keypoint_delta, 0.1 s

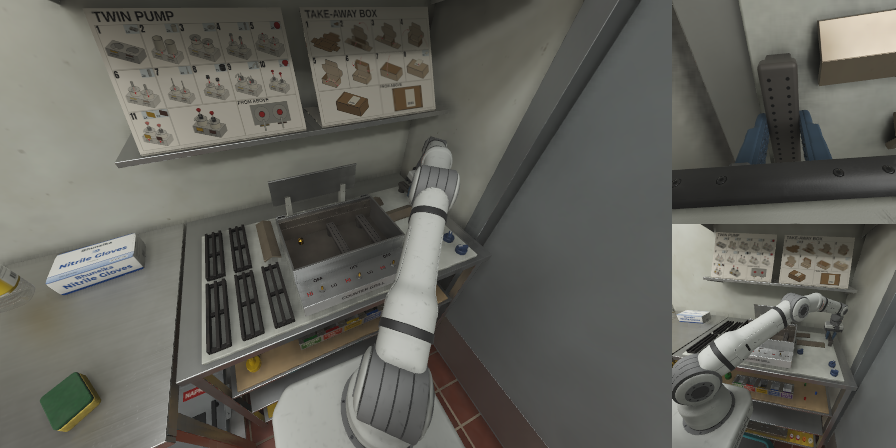R 332 593 822, -7 99 16, -92 0 -39, 30. Base. Camera 1542, 0 68 73, 100 0 0

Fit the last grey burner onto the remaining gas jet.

R491475492473500489526500512 B500500500
